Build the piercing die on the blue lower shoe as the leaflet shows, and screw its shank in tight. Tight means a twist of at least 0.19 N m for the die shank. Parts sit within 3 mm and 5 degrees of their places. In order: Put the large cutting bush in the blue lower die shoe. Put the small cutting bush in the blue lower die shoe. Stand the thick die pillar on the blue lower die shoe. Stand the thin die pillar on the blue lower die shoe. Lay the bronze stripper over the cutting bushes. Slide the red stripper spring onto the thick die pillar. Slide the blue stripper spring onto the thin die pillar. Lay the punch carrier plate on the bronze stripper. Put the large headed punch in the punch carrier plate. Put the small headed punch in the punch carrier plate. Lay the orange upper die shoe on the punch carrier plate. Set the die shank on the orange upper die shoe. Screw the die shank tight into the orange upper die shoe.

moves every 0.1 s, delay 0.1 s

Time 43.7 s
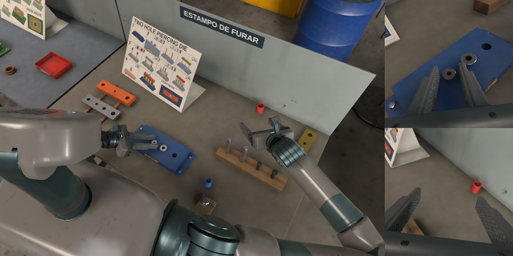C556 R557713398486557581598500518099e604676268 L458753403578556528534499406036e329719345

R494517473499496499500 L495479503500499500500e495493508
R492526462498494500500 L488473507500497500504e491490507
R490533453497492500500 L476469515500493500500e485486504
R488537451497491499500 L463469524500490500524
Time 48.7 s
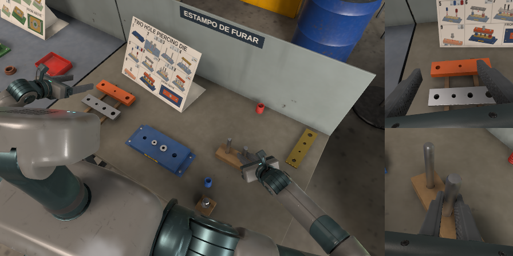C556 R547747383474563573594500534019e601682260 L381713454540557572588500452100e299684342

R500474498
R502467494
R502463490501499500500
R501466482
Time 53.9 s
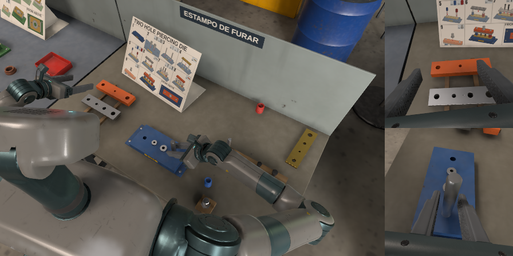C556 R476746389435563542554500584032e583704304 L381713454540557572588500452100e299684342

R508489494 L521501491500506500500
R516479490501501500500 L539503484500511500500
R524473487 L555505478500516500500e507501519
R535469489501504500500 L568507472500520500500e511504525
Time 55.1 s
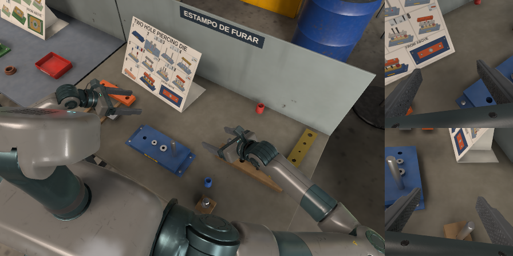C556 R523725392454561565582500558100e601683280 L443721430574558535542501409100e318698364

R577482514502523501500e509479476 L575509467499523500500
R577480515502522500500e508481479 L575508466500523500500
R576481514502522500500e505485484 L574509466500524500500
R573482513502521500500 L573509466500523500500
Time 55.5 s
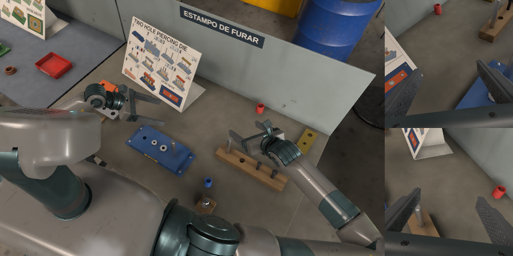C556 R550719397473559576594500533100e605675270 L470725419580558513516500401100e338707376

R567484512502520500500 L572509467500523500500
R553487509502516500500 L571508467500523500500
R536490506501511500500 L571508468500523500500
R519494503501506499500 L570509468500523500500
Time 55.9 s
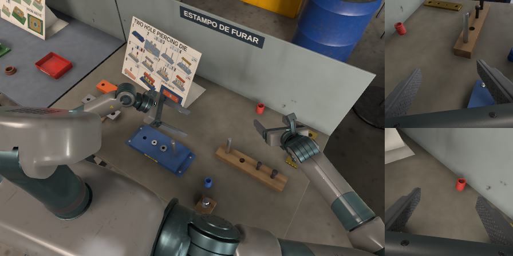C556 R573714402490557581599500512100e606672266 L496729407580558489487500401100e361712385

R507496501 L568510468500522500500
L562512470500520500500
L552514474500517500500
L536514481500512500500
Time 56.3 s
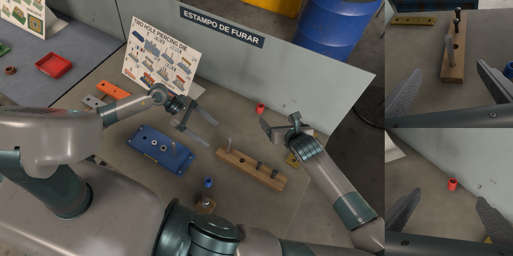C556 R576713402494557582600500508100e606671266 L520733397575558468461500408100e388712392

L521512488501507500500
L509507494501503500500
hold
hold
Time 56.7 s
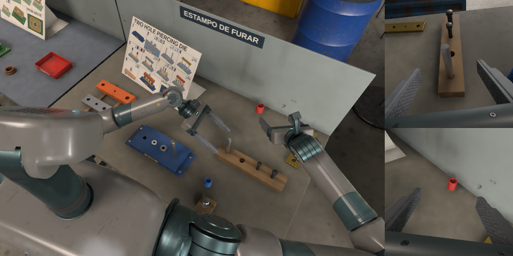C556 R576713402494557582600499508100e606672266 L528737393571559462453500412100e400711392

hold
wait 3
R497498500
L498499500
hold
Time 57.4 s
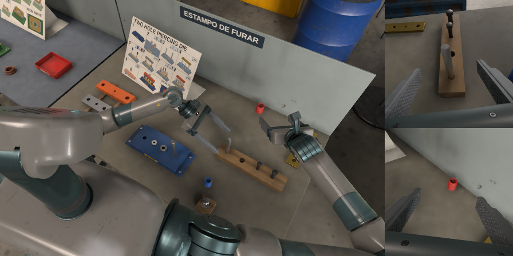C556 R576713402494557582600499508100e606672266 L528737393571559462453500412100e400711392

R498499499
R498499499
hold
L499499499500500500466
L504503496
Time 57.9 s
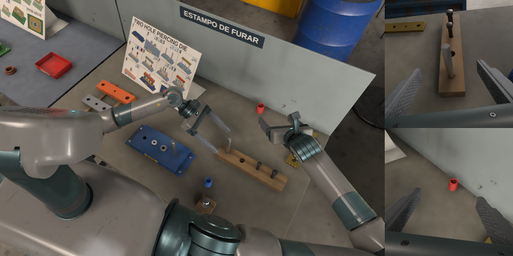C556 R576713402494557582600499508100e606672266 L528737393571559462453500412100e400711392

L511508492500500500460
L517515489499500499472
L520520488
L517519489
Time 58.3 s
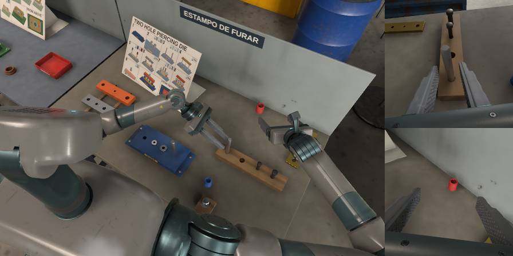C556 R576713402494557582600499508100e606672266 L532740391571558462453500412038e403712390

L512514492
L505507495
L501503498501500500500
hold
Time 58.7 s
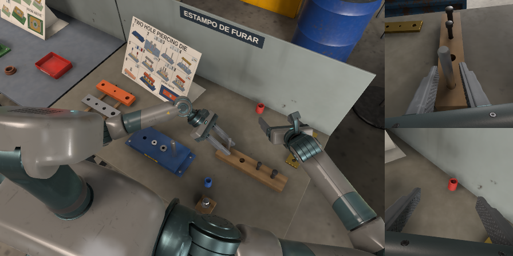C556 R576713402494557582600499508100e606672266 L537746388572558461453499412038e408714388

hold
hold
L499498499500500500462
hold
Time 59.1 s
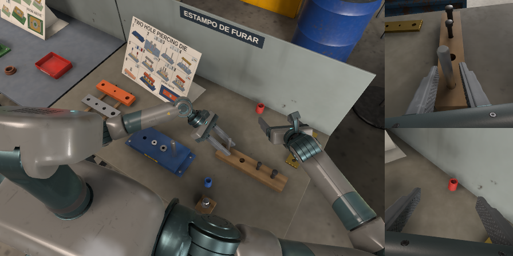C556 R576713402494557582600499508100e606672266 L537746388572558461453500412038e408714387

hold
L498499500
L498497500
L498493500
L499486499
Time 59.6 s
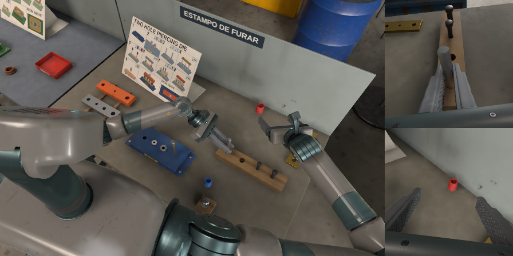C556 R576713402494557582600499508100e606672266 L537746388572558461453500412015e408714388

L499477499
L496468500e500493508
L490461502500498500500
L480458504500496500500
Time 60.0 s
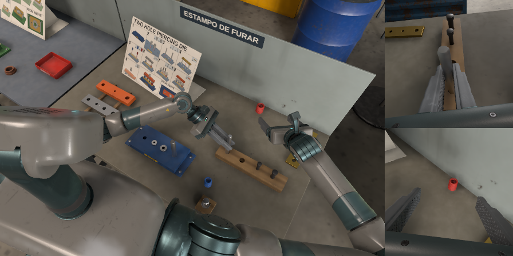C556 R576713402494557582600499508100e606672266 L537738388572558462453500412015e408712390

L466460508500492499500
L453466511499489499500
L442474513499486499500
L436481515499485500500
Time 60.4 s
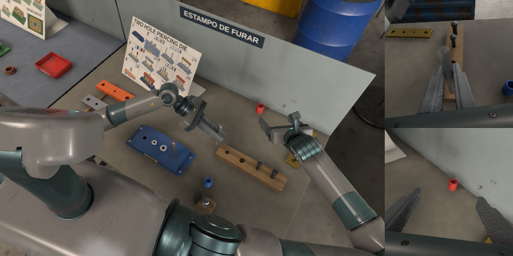C556 R576713402494557582600499508100e606672266 L524725392575558470463500407015e397710393

L433489516500484500500
L432495516500483500500
L431499516500483500500
L431499516499483499500
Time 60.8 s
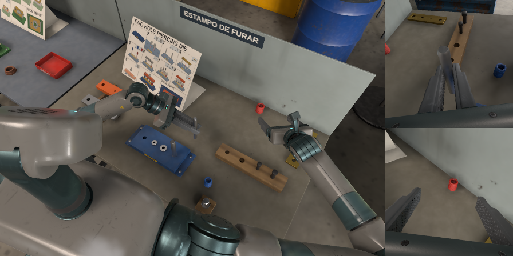C556 R576713402494557582600499508100e606672266 L501722397580558486483500402015e372711390

L430499517500483499500
L430501517500483500500
L431505517500484500500
L433511516500484500500
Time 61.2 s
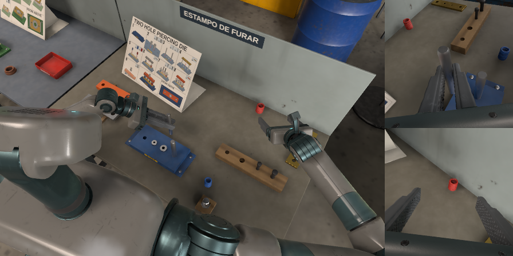C556 R576713402494557582600499508100e606672266 L476722404581558503504500400015e347709380

L436519515500484500500
L443525513500486500500
L455529510500488500500
L469527508500491500500
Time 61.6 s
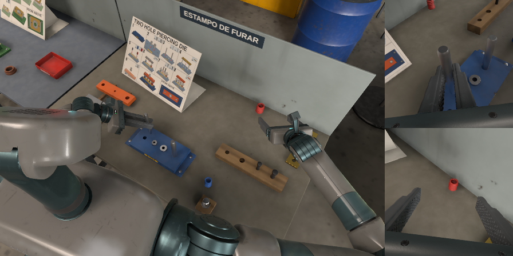C556 R575713402494557582600499508100e606672266 L455729409580558518522500402015e325703367

L483522504500494500500
L492514502
L497507500
L499502499500499501500
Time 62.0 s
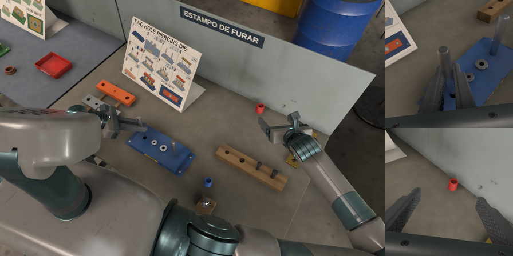C556 R576713402494557582600499508100e606672266 L449736411578558523529500404015e319702359

hold
hold
hold
L499502500
L499505500
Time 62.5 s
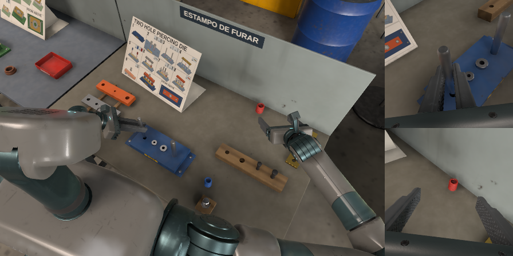C556 R576713402494557582600499508100e606672266 L449737411577559523529500404015e320703358

L499509499
L499510499501500500500
L499509499
L499506499
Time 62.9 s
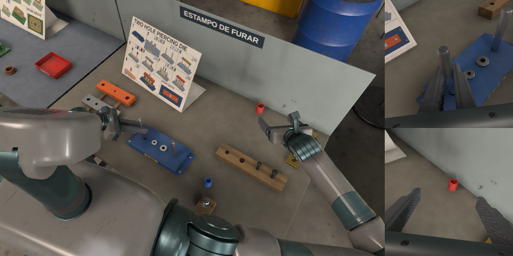C556 R576713402494557582600499508100e606672266 L448740411578559524529500404015e320704358

hold
L500501499
hold
hold
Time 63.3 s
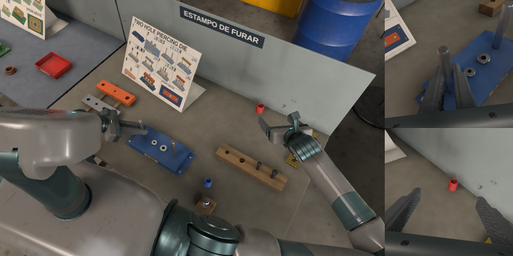C556 R576713402494557582600499508100e606672266 L448742411577559524529501404015e320705357

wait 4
L500499499
hold
hold
L500501499
L500504499
L499507499
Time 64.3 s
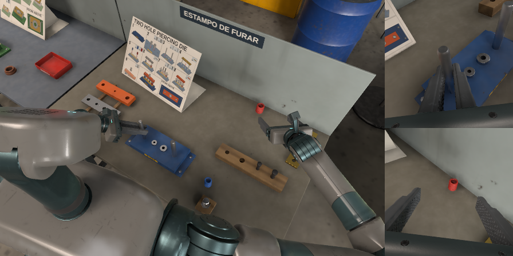C556 R576713402494557582600499508100e606672266 L449742411577559524529500404015e320705357

L499509499
L499508499
L500505499499500500513
hold
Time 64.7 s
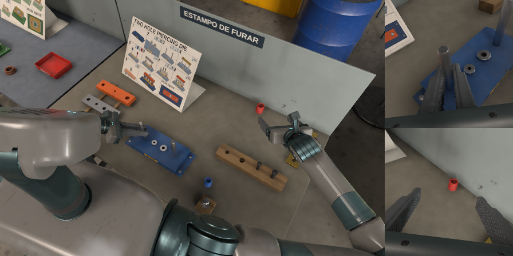C556 R576713402494557582600499508100e606672266 L449745411577559524529500404015e321706356

L500500499
L499500499
hold
hold
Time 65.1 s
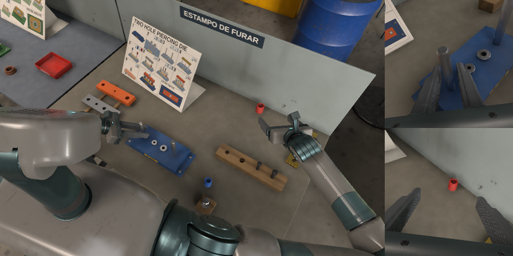C556 R576713402494557582600499508100e606672266 L449746411577559523529500404028e321706356

hold
R505503499497503500500 L496495498
R512507498493506500500 L491490497
R524515498487512501500 L483482495
R534521496482516501500e499503525 L475476495500499500500
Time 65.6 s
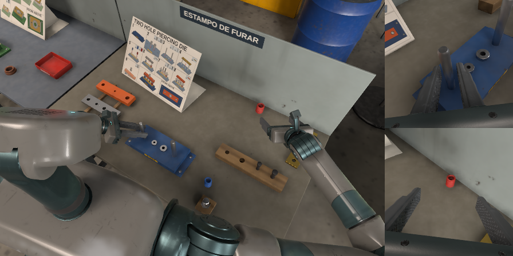C556 R578714402497561579600500504100e606673267 L447744410577559523529500404028e320705356

R541526495478520502500e498504533 L466471501500496500500
R545529494475522503500 L459470509500492499526
R546530493474523505500 L453471523501487499500
R546530493474523507500 L449474533501483499540
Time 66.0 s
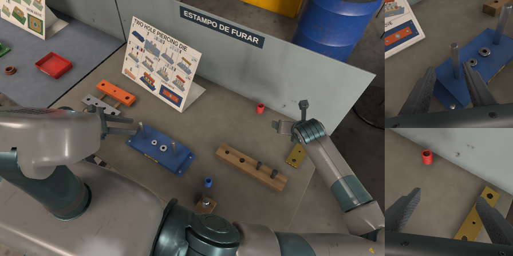C556 R593724401512580559598501479100e605674277 L435734412576559528535499406054e310693354

R545529492475524509500 L446476542501480500500
R543529492476523510500 L444478545500479500516
R536530493478521510500 L443478547501478500500e485479487
R528530494482518509500 L442478547501477499500
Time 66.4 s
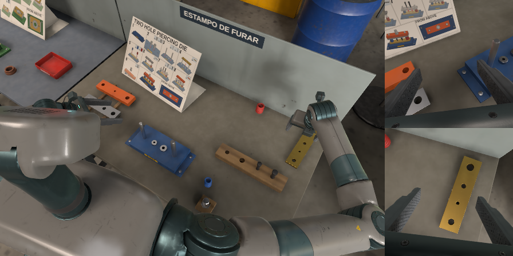C556 R609735399513595529588502453100e603676292 L416726426567558545556500417100e301681349

R518525496487514507500 L441478547501477500500
R510519497492509504500 L441478546501477500500
R504511498496505501500 L443479543501478500500e500505492
R501505498498502500500 L448481539501479500500e502508495
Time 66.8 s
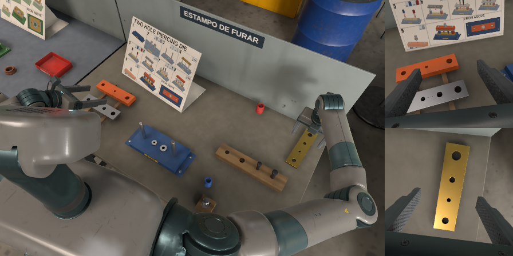C556 R615744398508599512580501439100e599678305 L396718443553558562576500435100e297677344

L459485530501484500500e503507499
L471489521501488500500e503507501
L484494511e503506501
L493497504e502504501
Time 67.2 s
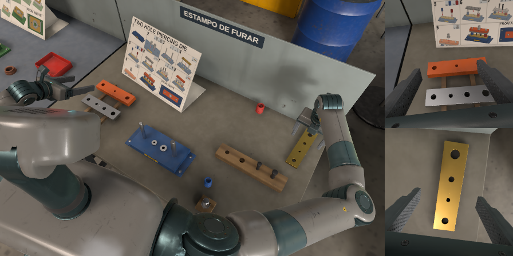C556 R615745398508599511579500438100e598678306 L382713453541557571587500450100e297678342

hold
hold
hold
hold
hold
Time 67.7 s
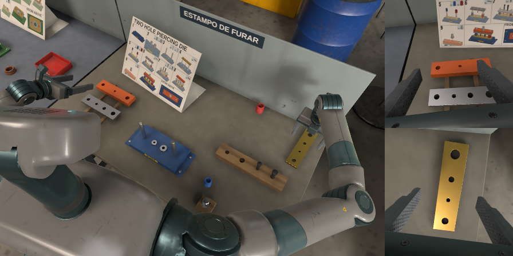C556 R615745398508599511579500438100e598678306 L381713454540557572587500451100e297679342

R501499499
hold
R501499499
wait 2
R501506499500500500492
R501514499500500500478
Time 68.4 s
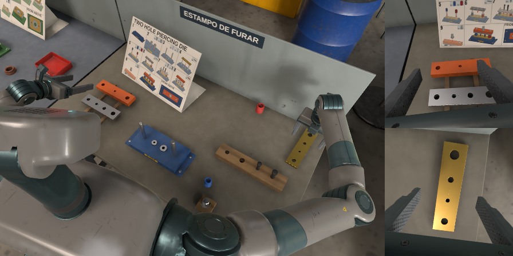C556 R616745398508599511579500438100e598678306 L381713454540557572587500451100e297679342

R502526500
R502534501501500500496
R503535500
R502531500
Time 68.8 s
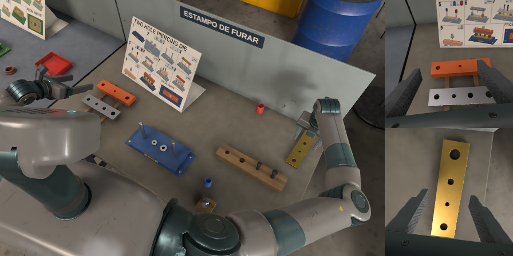C556 R616752398508599510579500439074e596681307 L381713454540557572587500451100e297679342

R501522501
R501515500
R501507500
hold
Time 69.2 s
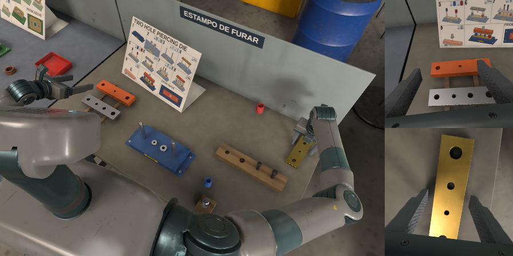C556 R617762399508599511579501438074e594685308 L381713454540557572587500451100e297679342

hold
hold
R500499499500500499465
hold
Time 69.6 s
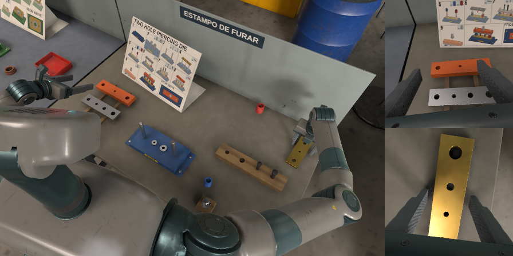C556 R617763399508599511579500438074e594685308 L381713454540557572587500451100e297679342

hold
hold
R500496499
R500491499
R497482499500498500500
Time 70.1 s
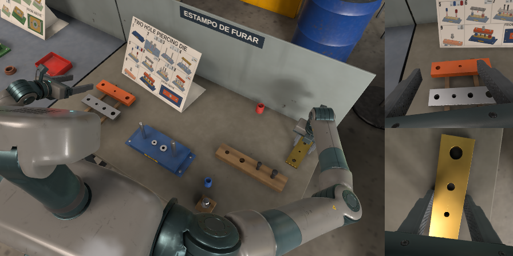C556 R617763399509599511579500438053e594685308 L381713454540557572587500451100e297679342

R493468499500494500500
R484455499501487500500
R474444499501479500500
R465440500500473500500
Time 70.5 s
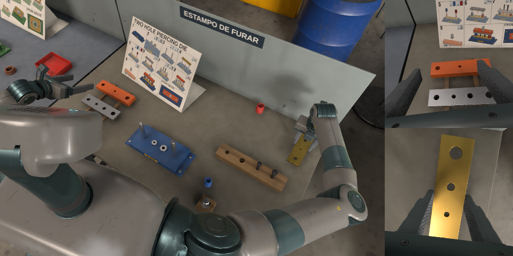C556 R615755399508599511583500444053e596682306 L381713454540557572587500451100e297679342

R461438500500468500500
R458440500500466500500
R457440500500465501500
R457441500500465501500
